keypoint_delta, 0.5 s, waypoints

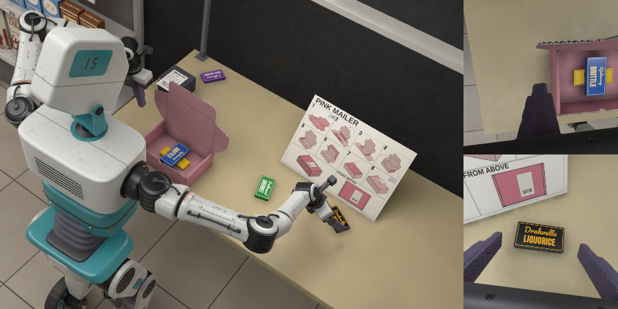R 533 1560 1033, 57 79 25, 40 0 -92, 122. L -169 1453 1392, 17 99 1, 85 -14 -50, 0. Base. Camera 1635, 9 77 63, 99 -11 0

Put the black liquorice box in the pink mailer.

R540556520500500499500500499 L500500500 B500500500
